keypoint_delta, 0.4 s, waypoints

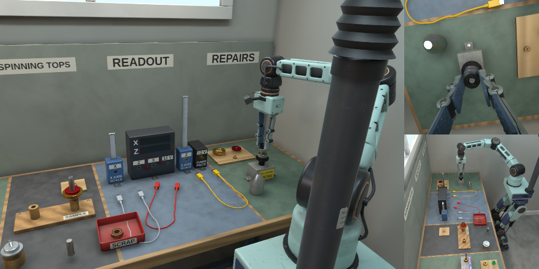R 245 470 1095, 0 100 0, -51 0 86, 30. Base. Camera 621, 1 38 93, 100 -3 0

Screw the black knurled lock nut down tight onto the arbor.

R499500501481500503522500496 B500500500
